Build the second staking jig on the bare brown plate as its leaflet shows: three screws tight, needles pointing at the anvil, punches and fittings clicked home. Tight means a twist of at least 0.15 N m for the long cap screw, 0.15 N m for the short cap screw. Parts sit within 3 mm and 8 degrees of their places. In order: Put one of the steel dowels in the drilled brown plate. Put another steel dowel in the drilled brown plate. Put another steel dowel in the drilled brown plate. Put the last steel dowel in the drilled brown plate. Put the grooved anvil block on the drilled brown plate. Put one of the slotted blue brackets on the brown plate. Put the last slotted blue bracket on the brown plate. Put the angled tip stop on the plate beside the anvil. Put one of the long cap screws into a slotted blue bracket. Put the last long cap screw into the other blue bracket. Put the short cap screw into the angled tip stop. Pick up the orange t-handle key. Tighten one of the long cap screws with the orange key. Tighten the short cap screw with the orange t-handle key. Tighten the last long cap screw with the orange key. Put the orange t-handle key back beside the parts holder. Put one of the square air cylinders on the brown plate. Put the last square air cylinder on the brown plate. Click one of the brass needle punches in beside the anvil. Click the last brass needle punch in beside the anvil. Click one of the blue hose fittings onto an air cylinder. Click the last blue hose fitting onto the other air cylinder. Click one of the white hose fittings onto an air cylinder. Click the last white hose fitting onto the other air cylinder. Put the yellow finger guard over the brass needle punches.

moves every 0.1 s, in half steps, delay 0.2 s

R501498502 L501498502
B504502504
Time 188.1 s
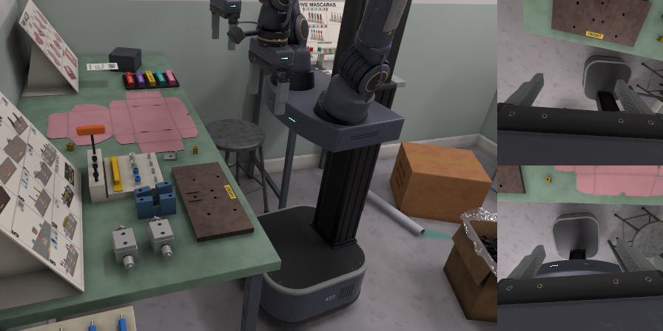C532 R487586556500600500456500590110e517507626 L516591463500600500456500590110e584510495

B513506515
B525512528
B536518541
B544522551
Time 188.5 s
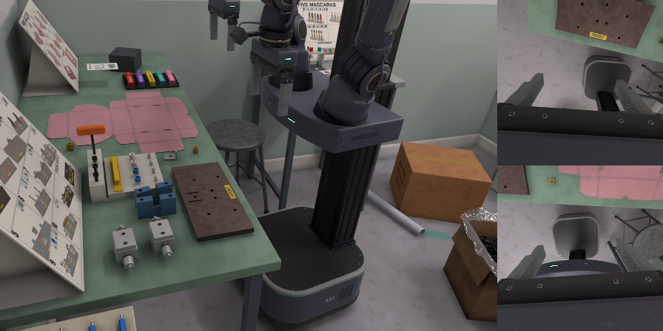C532 R486585551500600500453500588110e514507622 L517590458500600500453500588110e584510493

B550526558
B554528563
B553528562
B549526558
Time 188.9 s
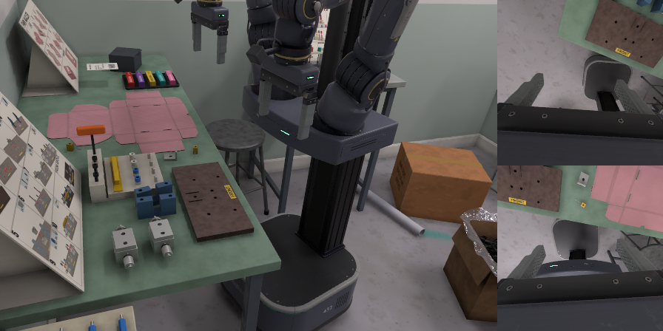C532 R479586517500600500440500580110e497507596 L525591431500600500440500580110e585510478

B543522551
B534517540
R502498509 B524512528
B511505512
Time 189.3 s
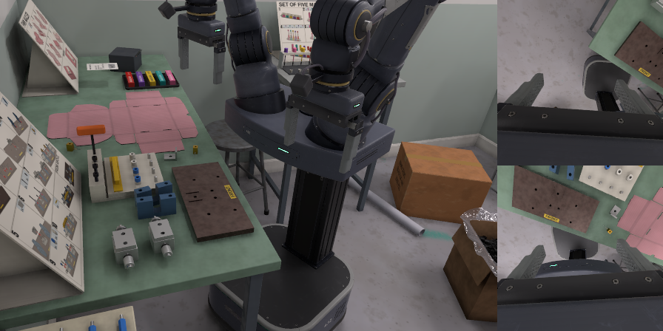C532 R478586482500600501427500568110e482507562 L538591405500600500427500568110e589510461

hold
hold
hold
hold
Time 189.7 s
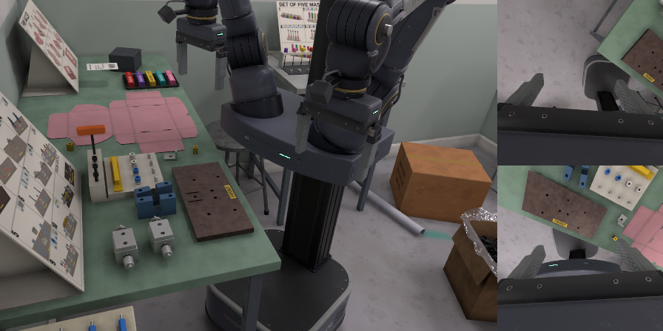C532 R479586475500600500425500566110e479507552 L541591400500600500425500566110e591510457

hold
hold
hold
R487528506500498500460
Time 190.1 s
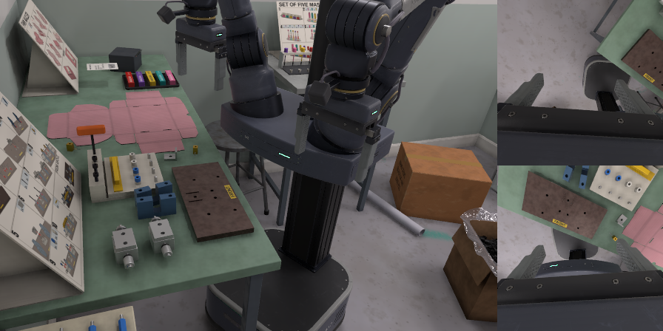C532 R478586475500600500425500566110e479507551 L541591400500600500425500566110e591510456

R471558508500494500460
R456584512500490500460
R447602514500486500500
R446606515498484501500
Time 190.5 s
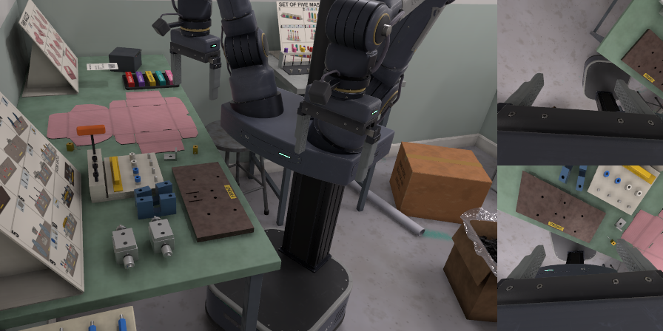C532 R474594476500600501423500563110e478508550 L541591400500600500425500566110e591510456

R444608516498484501460
R446608515498484501460
R444608513498484501460
R444608513498484501470
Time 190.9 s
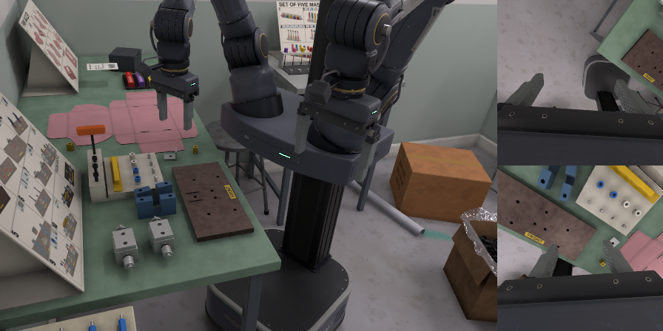C532 R462618479500600501416500554061e471511542 L541591400500600500425500566110e591510456

R447604514498486501500
R460584511498490501500
R473560508498494501500
R488534504
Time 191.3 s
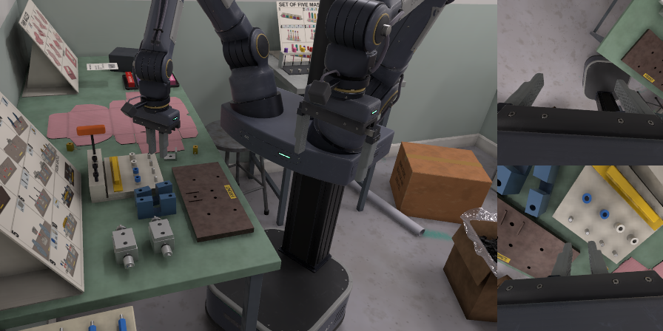C532 R450642482500600500410500544024e461520530 L541591400500600500425500566110e591510456

R497514502
R500502500500500500500
hold
hold
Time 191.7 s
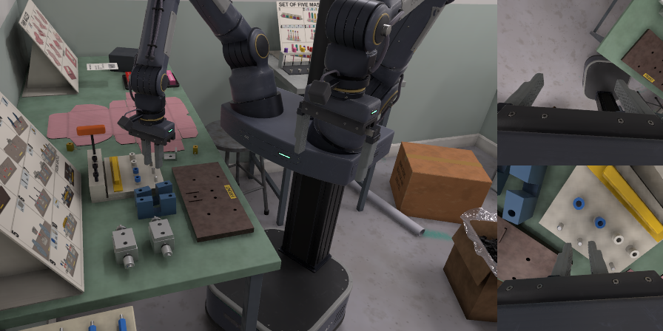C532 R448649482500600500409500542024e457525525 L541591400500600500425500566110e591510456

hold
hold
hold
R502498503
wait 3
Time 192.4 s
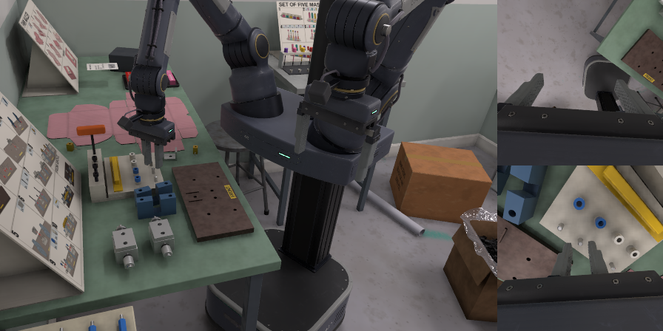C532 R448649482500600500409500542024e457525525 L541591400500600500425500566110e591510456

R498510501
R497520500
R499520498
R500514500
hold
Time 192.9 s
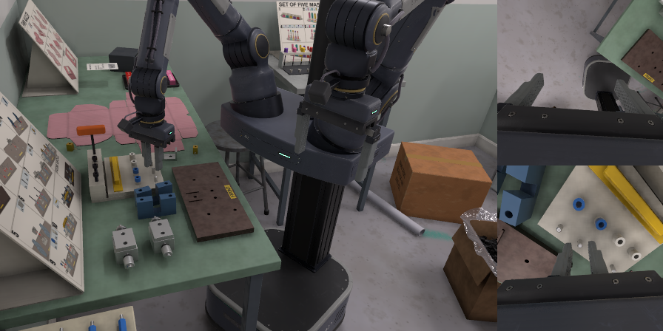C532 R448650482500600500409500542024e456526524 L541591400500600500425500566110e591510456

hold
R500498503500500500476
hold
hold
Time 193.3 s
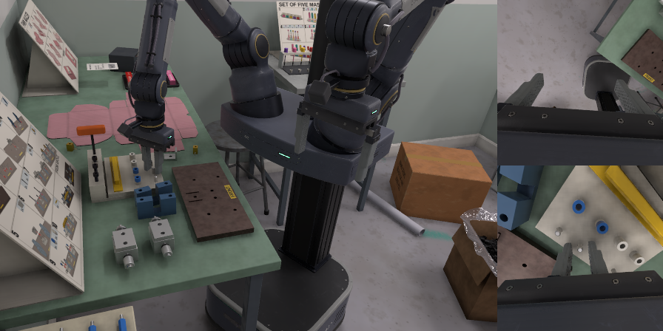C532 R447653482500600500409500542024e456527522 L541591400500600500425500566110e591510456

hold
hold
hold
hold
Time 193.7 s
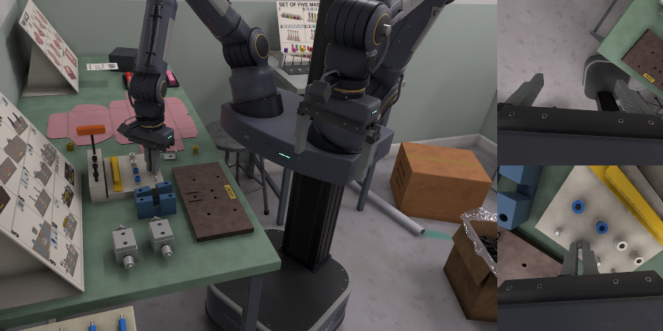C532 R447653482500600500409500542006e455527522 L541591400500600500425500566110e591510456

hold
R501482502
R504462499
R524454491
R548458477
R573476463
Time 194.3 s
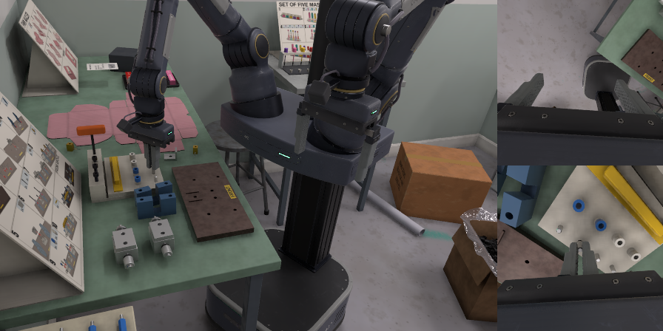C532 R448649482500600500409500542006e457525525 L541591400500600500425500566110e591510456

R594494454
R600506452
R601508451
R600508452
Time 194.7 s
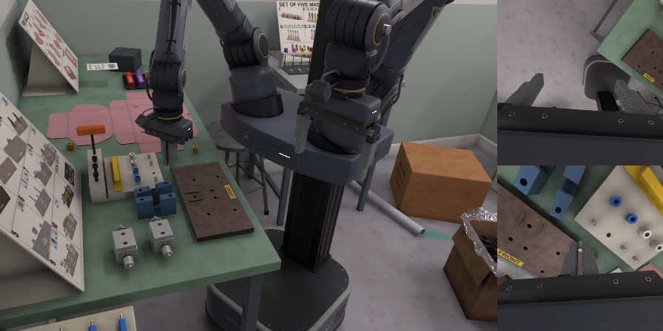C532 R462643474500600500409500542006e465522521 L541591400500600500425500566110e591510456

R594510454
R572516466
R550520476
R523514490
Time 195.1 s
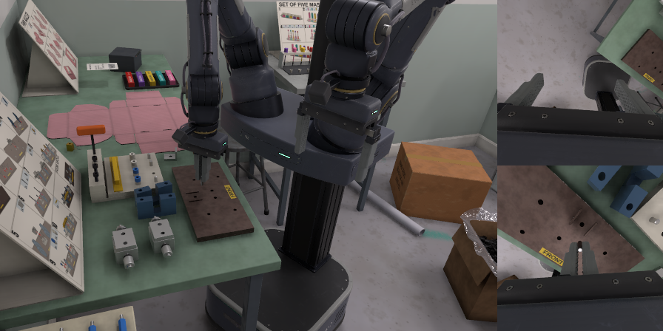C532 R484646463500600501409499542006e476523508 L541591400500600500425500566110e591510456

R506506498
R500502503
hold
hold
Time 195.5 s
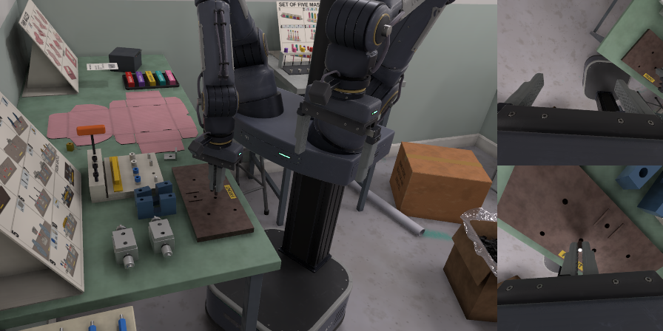C532 R491649460500600500409500542006e480526503 L541591400500600500425500566110e591510456

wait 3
R500498503
hold
hold
R498504504
R498510504
R498514504498502501500
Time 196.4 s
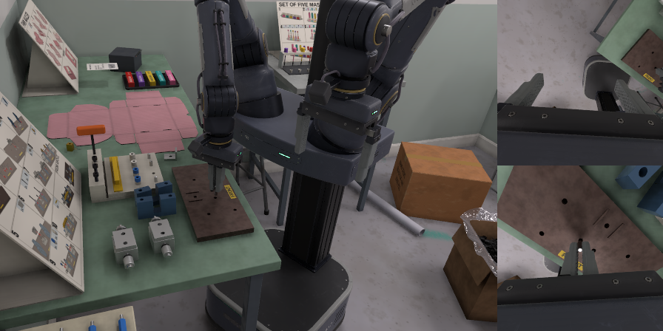C532 R491649460500600500409500542006e480526503 L541591400500600500425500566110e591510456

R498514501
R500514503
R500514503
hold
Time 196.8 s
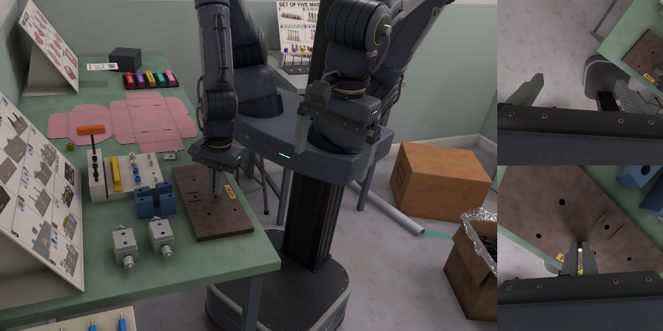C532 R490652460500600500410500543006e481527501 L541591400500600500425500566110e591510456

hold
R500500503500498500514
R500500503500498500510
R500500503500500500500
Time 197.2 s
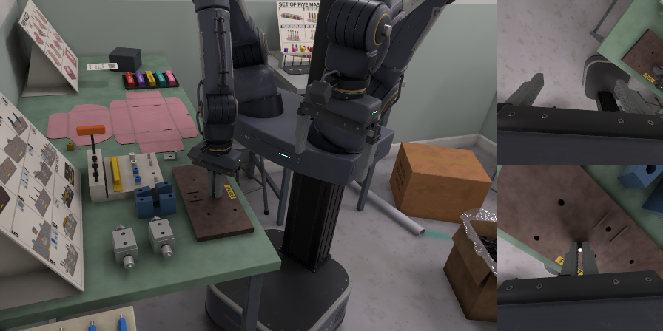C532 R490654460500600500410500543006e481528500 L541591400500600500425500566110e591510456

hold
hold
R500484503
R497470505
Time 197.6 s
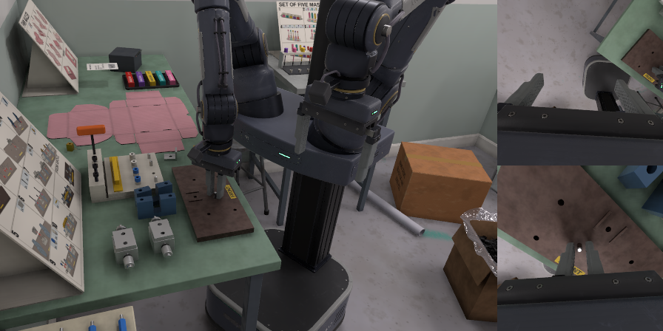C532 R490654460500600500410500543016e481528500 L541591400500600500425500566110e591510456

R475458520
R449454538500500500508
R421470555e444478565
R402490567
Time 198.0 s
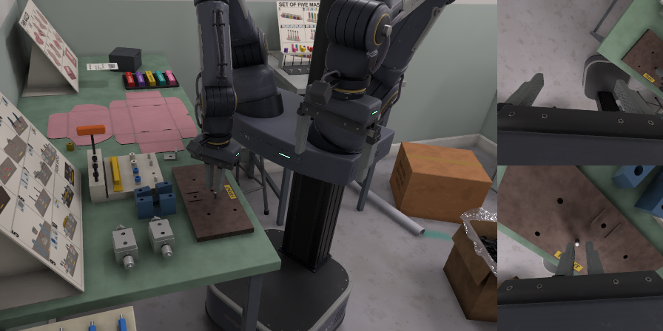C532 R488648462499600500410500543016e479525505 L541591400500600500425500566110e591510456

R395500573
R395502573
R395502573
R402504570
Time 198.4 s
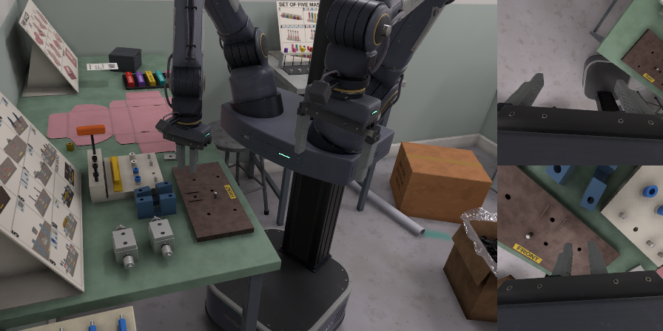C532 R468645475500600499409500542024e467521519 L541591400500600500425500566110e591510456

R424510555
R446516538
R472514520
R492508506
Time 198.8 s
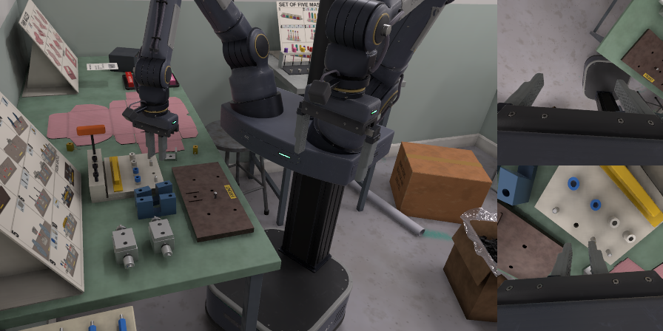C532 R447646489500600499409500543024e457522531 L541591400500600500425500566110e591510456

hold
hold
hold
hold
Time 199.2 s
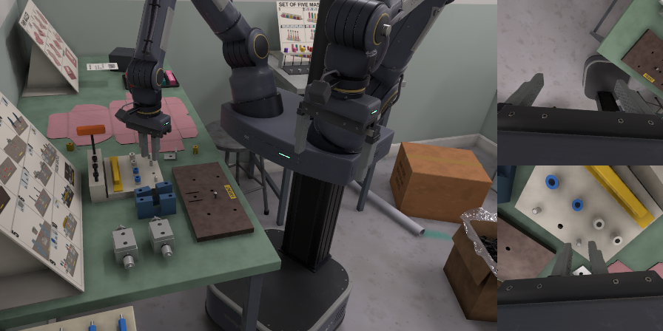C532 R444649492500600500409500543024e455523532 L541591400500600500425500566110e591510456

hold
hold
R503500500
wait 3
R501510502
R501520502
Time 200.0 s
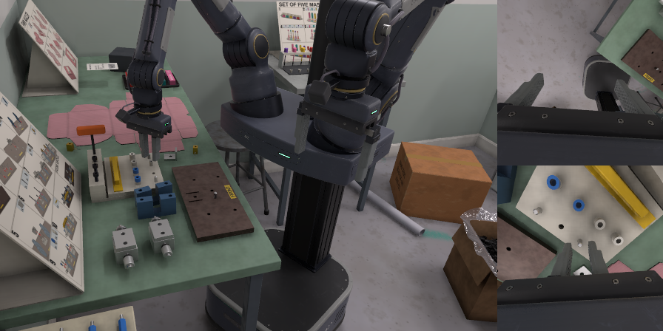C532 R444649491500600500410500543024e455523531 L541591400500600500425500566110e591510456

R501520502
R501514502
hold
hold
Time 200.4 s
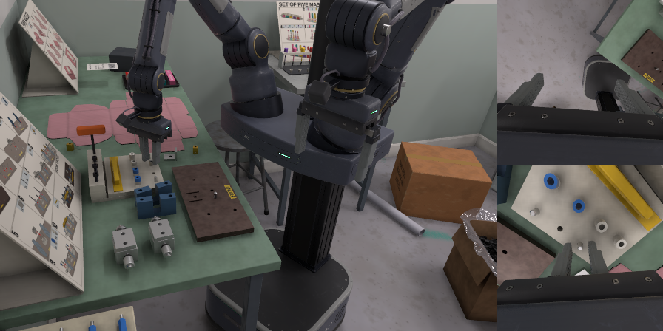C532 R444652491500600500410500543024e454525529 L541591400500600500425500566110e591510456

hold
R501498502502502499476
hold
R500500500500500500500
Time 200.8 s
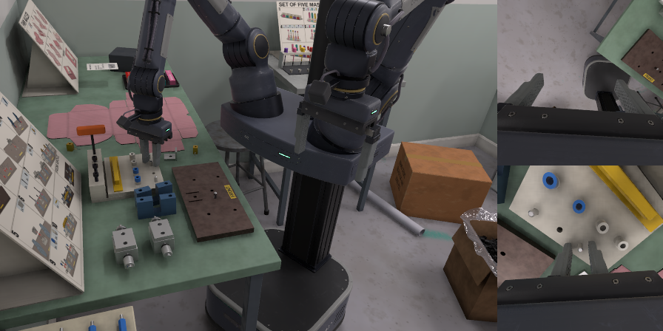C532 R444653491500600500410500543024e454526528 L541591400500600500425500566110e591510456

hold
hold
hold
hold
hold
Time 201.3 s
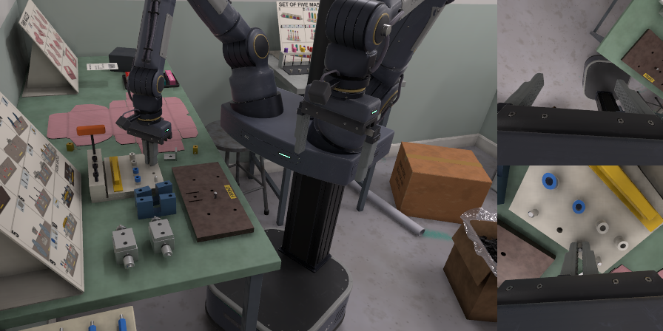C532 R444653491500600500410500543006e454526528 L541591400500600500425500566110e591510456

R501482502
R504462502
R524454499
R549458494
R578476489
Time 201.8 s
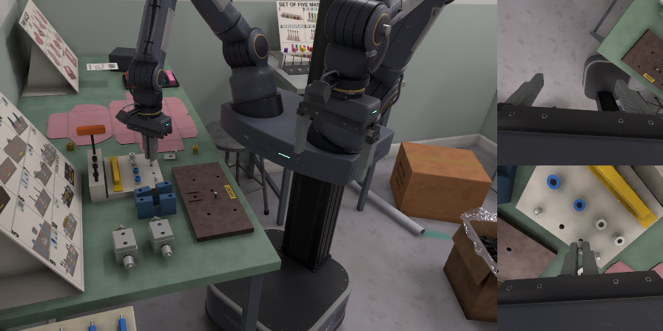C532 R445648491500600500410500543006e455523531 L541591400500600500425500566110e591510456

R600494485
R608504486
R611508486499498498500
R607510487
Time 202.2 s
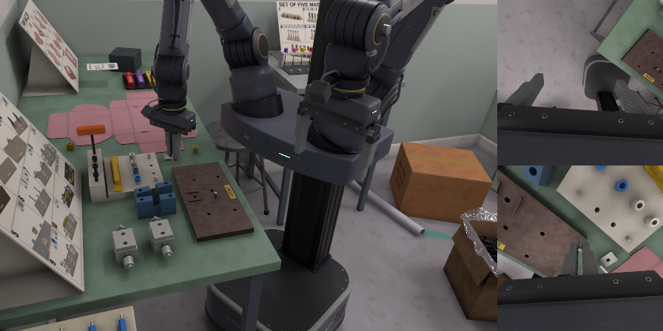C532 R463644488500600500410499543006e464518530 L541591400500600500425500566110e591510456

R601512486
R578516489
R552518495
R524514499
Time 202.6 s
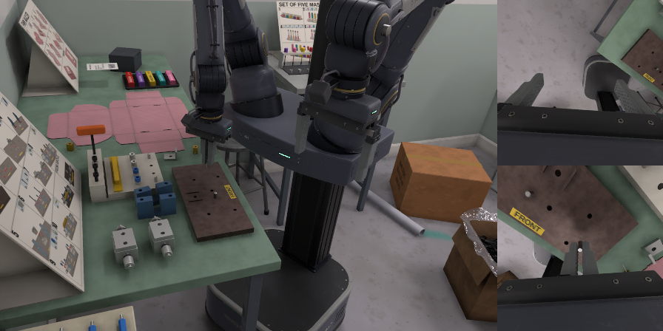C532 R483646485500600500409500542006e476517519 L541591400500600500425500566110e591510456

R506508501
hold
hold
hold
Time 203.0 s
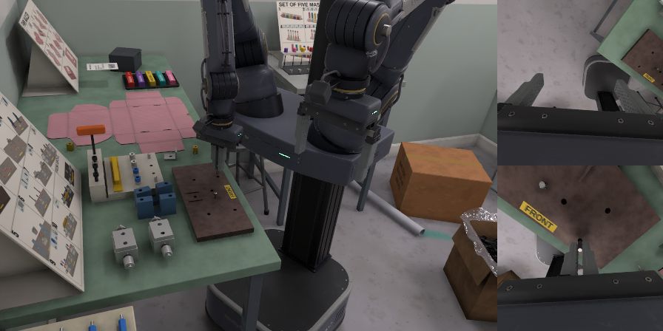C532 R490649484500600500409500542006e481518513 L541591400500600500425500566110e591510456

R501504502
R501510502
R501512502
R501514502
R500516503
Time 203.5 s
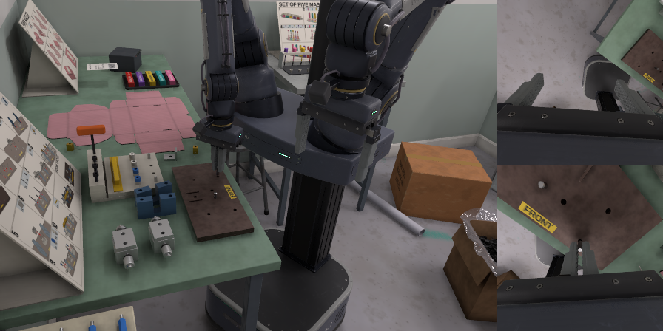C532 R490650484500600500409500542006e481519512 L541591400500600500425500566110e591510456

R498514501498500501500
R498508501
hold
hold
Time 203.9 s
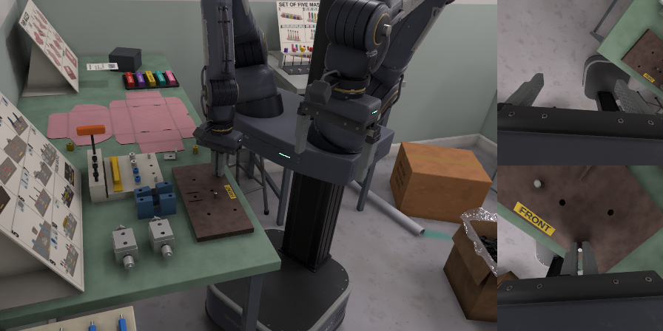C532 R490654484500600500409500542006e482521509 L541591400500600500425500566110e591510456

R500500500500500500514
R500500500500500500510
hold
R500500503
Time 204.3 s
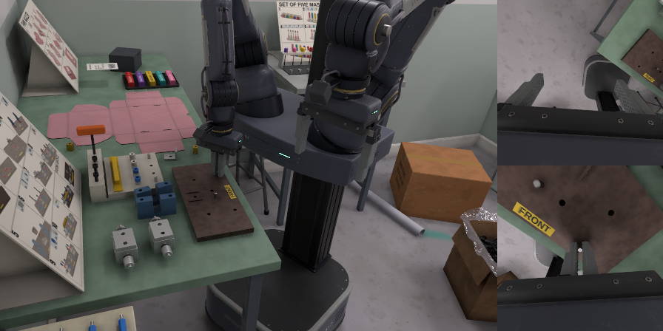C532 R490654484500600500409500542006e482521508 L541591400500600500425500566110e591510456

hold
hold
R501492502
R501478502
